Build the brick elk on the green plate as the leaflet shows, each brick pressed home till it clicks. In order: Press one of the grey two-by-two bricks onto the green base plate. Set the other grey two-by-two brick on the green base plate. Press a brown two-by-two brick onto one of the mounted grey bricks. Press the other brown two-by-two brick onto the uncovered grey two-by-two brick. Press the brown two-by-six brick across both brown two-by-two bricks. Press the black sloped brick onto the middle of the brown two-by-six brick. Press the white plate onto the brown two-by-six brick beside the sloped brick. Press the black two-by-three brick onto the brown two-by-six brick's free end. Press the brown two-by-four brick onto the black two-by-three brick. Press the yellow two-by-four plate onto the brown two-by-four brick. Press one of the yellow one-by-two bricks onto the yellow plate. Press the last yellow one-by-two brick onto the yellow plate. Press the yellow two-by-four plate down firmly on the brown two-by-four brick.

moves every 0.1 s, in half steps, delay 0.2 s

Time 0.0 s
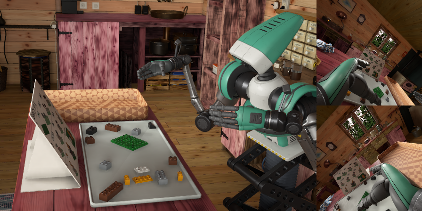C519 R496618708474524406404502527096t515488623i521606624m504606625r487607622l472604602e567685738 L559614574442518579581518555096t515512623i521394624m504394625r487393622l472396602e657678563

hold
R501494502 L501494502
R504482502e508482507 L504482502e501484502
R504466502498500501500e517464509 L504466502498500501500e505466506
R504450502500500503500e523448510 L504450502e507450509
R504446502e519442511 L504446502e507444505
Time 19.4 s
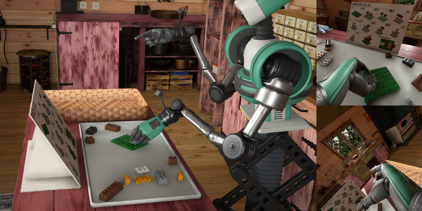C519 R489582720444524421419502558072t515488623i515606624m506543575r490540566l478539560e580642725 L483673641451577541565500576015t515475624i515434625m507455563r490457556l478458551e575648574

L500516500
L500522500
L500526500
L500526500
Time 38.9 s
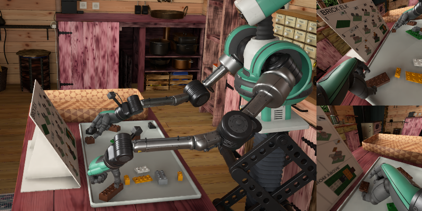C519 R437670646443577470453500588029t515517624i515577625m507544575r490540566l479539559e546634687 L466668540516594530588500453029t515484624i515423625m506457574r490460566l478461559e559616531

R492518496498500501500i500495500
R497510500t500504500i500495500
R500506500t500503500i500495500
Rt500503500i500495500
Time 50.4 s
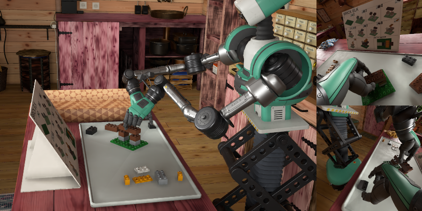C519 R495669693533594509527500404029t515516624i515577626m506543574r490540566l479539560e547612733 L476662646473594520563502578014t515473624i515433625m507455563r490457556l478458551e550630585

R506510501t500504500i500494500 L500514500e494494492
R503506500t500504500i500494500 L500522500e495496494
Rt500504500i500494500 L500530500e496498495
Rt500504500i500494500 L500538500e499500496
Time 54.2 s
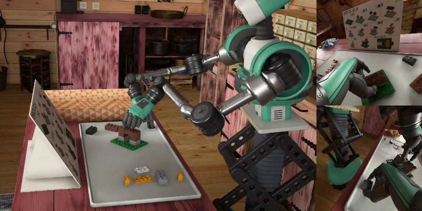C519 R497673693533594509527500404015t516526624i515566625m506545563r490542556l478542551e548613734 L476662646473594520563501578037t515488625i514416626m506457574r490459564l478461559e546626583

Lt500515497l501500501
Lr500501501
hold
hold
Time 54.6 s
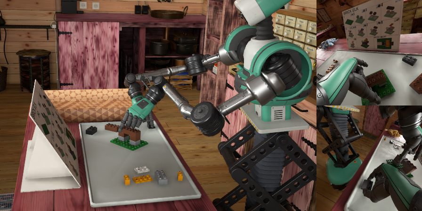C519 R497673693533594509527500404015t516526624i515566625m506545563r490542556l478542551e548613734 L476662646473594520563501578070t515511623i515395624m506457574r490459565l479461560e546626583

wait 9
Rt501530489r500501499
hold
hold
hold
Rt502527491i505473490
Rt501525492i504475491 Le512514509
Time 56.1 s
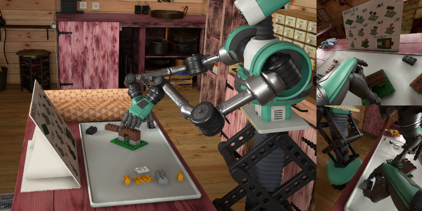C519 R497673693533594509527500404015t515526624i515566625m506545563r490543556l478542551e548613734 L476662646473594520563501578071t515512623i515394624m506457574r490460566l479461560e546626583

Ri503476491 Lt500494502i500506502e521522514
R500496500t502524492 L503490498500498500500t500488502i500513502
R500490500t502523493 L503476495500496503500t500485501i500517498e489488493
R497480492500504500500i504477492 L506466482500488503500t500489499i500512495e478476482
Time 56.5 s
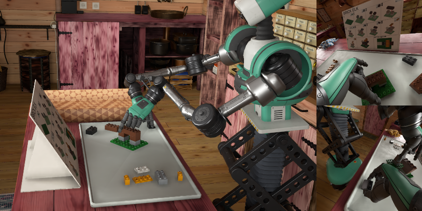C519 R497673693533594509527500404015t514526624i515566625m506545563r490543556l478542551e548613734 L476662646473594520563501578067t515509624i515398625m506457574r490460566l479461560e548629584

R492470483500508500500 L511464466501478504500t500493494i500510488e485484481
R484464470498516501500 L516470446502468506500t500492488i501511485e500500477
R479464460498526501500 L523482431502464506500t501490484
R479470458499528498500 L522494434501466504500t501490487i500503494
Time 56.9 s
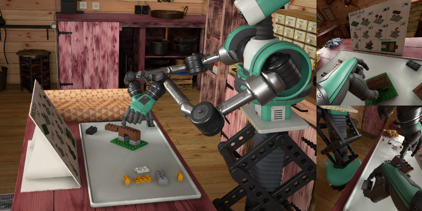C519 R496669691533594508524500403015t514525624i515566625m506545563r490543556l478542551e548612734 L477655641469593517553502585041t515493622i515417616m506457574r490460566l479461560e546626580

R482478461499526498500 L517500451501474504500t500495493i500501499e551554516
R483482465500522500500 L514506453501476504500t499500501i500503499e577576544
R482480464498524501500 L518514445500472503500t500499499i500501500e575566540
R477476454498530501500t503522493i503478492 L521516433499466506500e566548529
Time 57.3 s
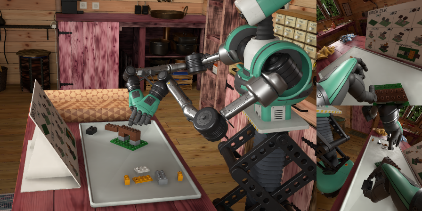C519 R491663683534594501505499400015t514525624i515566625m506545563r490543556l478542551e548612734 L481654629462592511534502594028t516483607i516424608m506457574r490460566l479461560e555636581

R471474444500536500500 L523520426499462508500e564540526
R469476438500538500500 L525526422499460508500e559534520
R469476438498538501500 L525528425501460507500e550526515
R469478438498538501500 L523530426501460507500e541520511
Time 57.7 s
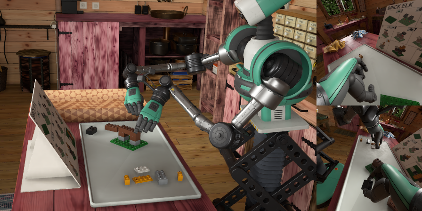C519 R486658672534594494483499401015t515525624i515566625m506545563r490543556l478542551e547612733 L485657615457590502510503599026t516482606i516424608m506457574r490460566l479461560e568644586

R469480438498538501500 L523532429501460507500e535516506
R471484437498538501500 L521536430499460506500e530512502
R472486441498536501500 L521538436499462506500
R476494450500532500500 L518536445499466506500
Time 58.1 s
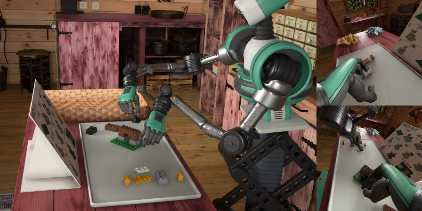C519 R480654659531594484457499410015t515525624i515566625m506545563r490543556l478542551e545612730 L489663600453588490482501598026t516482606i516424608m506457574r490460566l479461560e576648587

R481500459500524500500 L512534457499474506500
R487508474498516501500 L507528474500482503500e504504492
R493510485498510501500 L505520486501490502500e500502490
R498508494 L503510495
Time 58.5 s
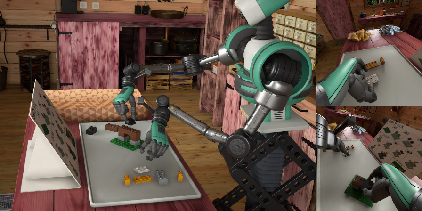C519 R475653649528594478440499420015t515525624i515566625m506545563r490543556l478542551e543613727 L492670588453586480461500592026t516482606i516424608m506457574r490460566l479461560e579649586

L502502499500498500500
R501500502501500502500
hold
hold
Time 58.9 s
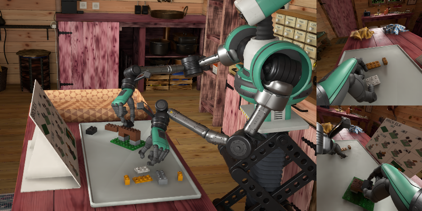C519 R474655648526594477437498422015t515525624i515566625m506545563r490543556l478542551e543614727 L493672587453586479458500591026t516482606i516424608m506457574r490460566l479461560e578649585

R500500500
hold
R503500500
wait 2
R502498499
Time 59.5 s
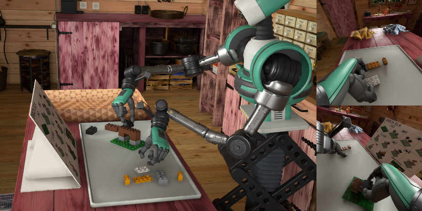C519 R474655648526594477437498422015t515525624i515566625m506545563r490543556l478542551e543614728 L493672587454586479458500591026t516482606i516424608m506457574r490460566l479461560e578649585

hold
hold
R502500496500500497500 L494506499
R503504490499500496500 L485512497498502501500e489496489
R503504490 L481520495e484496480
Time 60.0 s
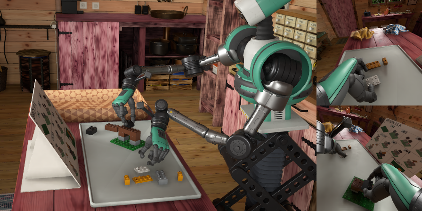C519 R475655648526594477437499422015t515525624i515566625m506545563r490543556l478542551e543614727 L492673587454586479458500591026t516482606i516424608m506457574r490460566l479461560e578649586

L482526494500502500500e481494476
R500504500 L486524495e486496483
R500506500 L491518495
R502510499 L496512498
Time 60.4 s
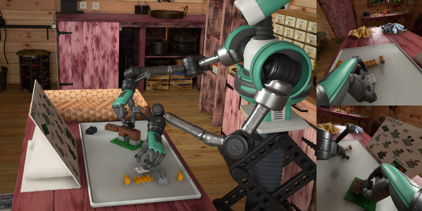C519 R475655646528593477437499422015t515525624i515566625m506545563r490543556l478542551e543614727 L489678586453586478459500591026t516482606i516424608m506457574r490460566l479461560e575648582

R500508500 L499506498
R500512500
R503516500
R503522500
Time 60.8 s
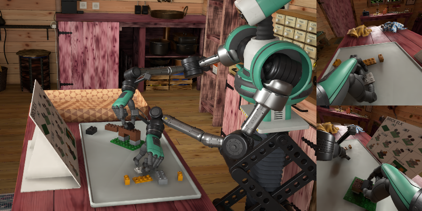C519 R475657646528593476437499422015t516525624i515566625m506545563r490543556l478542551e543614726 L488679586453586479459500591026t516482606i516424608m506457574r490460566l479461560e574648582

R503528500
R503532500
R503534500
hold
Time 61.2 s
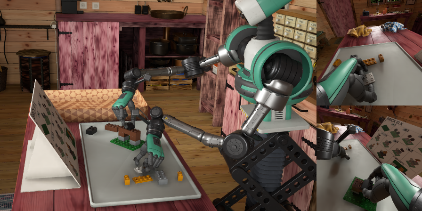C519 R475658646527593476437498422015t516525624i515565625m506545563r490543556l478542551e543615726 L488679586453586479459500591026t516482606i516424608m506457574r490460566l479461560e575648582

hold
R501514502
hold
Rt500525493i504477492
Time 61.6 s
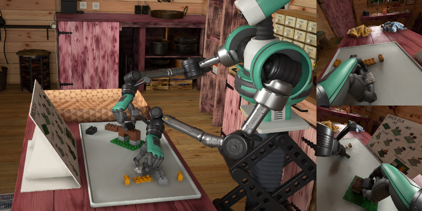C519 R475660646527593476437499422015t517525624i515565625m506545563r490543556l478542551e543616726 L488679586453586479459500591026t516482606i516424608m506457574r490460566l479461560e575648582

Rt501532489i505470488
Rt501527490
R503514500t501528489i504474488
R504516499
